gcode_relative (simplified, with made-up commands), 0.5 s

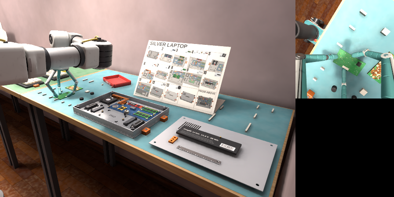R 485 127 -2, -12 -1 -99, 99 7 -12, 52, tips 0 -30 183, 30 14 183, -30 14 183. Base. Camera -113 -816 418, 76 52 -39, 56 -83 -1

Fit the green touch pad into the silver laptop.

G91 G1 X-0.2 Y-0.5 Z23.8 A0.0 B0.0 C0.0 S35.8
M100 (thumb) 0.0 3.5 -1.6
M100 (index) -4.2 -2.5 -1.8
M100 (middle) 3.7 -2.4 -2.0
